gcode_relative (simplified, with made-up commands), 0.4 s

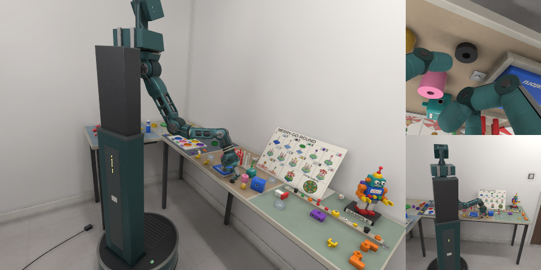R 199 -508 845, 29 -4 -96, 48 87 11, 42, tips 0 -33 145, -19 -11 99, -28 16 153. Base. Camera -745 -844 1391, 82 47 -32, 52 -85 9

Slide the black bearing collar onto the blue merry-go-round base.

G91 G1 X1.2 Y0.3 Z-20.7 A0.0 B0.0 C0.0 S41.9
